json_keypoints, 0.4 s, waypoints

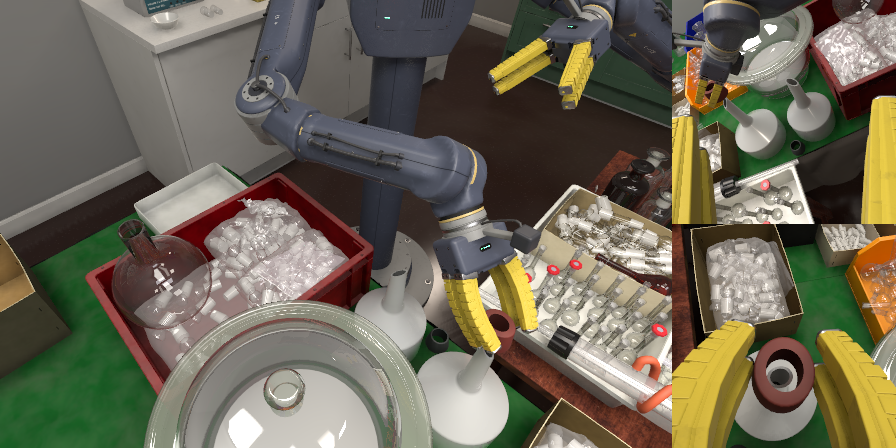R 853 1 309, 70 30 -65, 40 -92 0, 44. L 500 108 475, 53 -73 -44, -85 -44 -29, 110. Camera 1122 -254 833, -68 5 -73, 6 100 1
{"right": {"points": [768.9, -34.9, 386.7, 840.0, 30.7, 309.0, 865.5, -27.8, 309.0]}, "left": {"points": [436.8, 195.0, 527.4, 445.3, 79.0, 456.0, 555.6, 136.8, 493.7]}}

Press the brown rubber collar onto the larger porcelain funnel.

{"right": {"points": [773.3, -33.3, 347.5, 845.4, 31.1, 270.1, 869.7, -25.3, 270.2]}, "left": {"points": [436.9, 195.1, 527.4, 445.3, 79.1, 456.0, 555.6, 136.8, 493.8]}}
